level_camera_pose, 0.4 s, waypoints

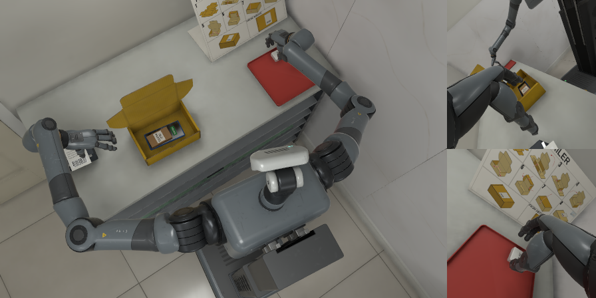R 272 1487 962, 0 100 0, -51 0 86, 57, tips 17 10 124, 27 84 125, 6 84 125, -16 84 121. L -385 1369 471, 20 98 6, -94 21 -27, 96, tips 17 13 122, 29 -102 125, 6 -107 125, -18 -107 121. Base. Camera 1572, 3 94 33, 100 -4 0
R568872490500600500449500586057t500500500i500500500m500500500r500500500 L404842368520598506406521473096t500500500i500500500m500500500r500500500 B500500500

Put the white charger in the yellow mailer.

R573874496500600500448500586058t500501500 L404842368520598506406521473095i500496498m500499499
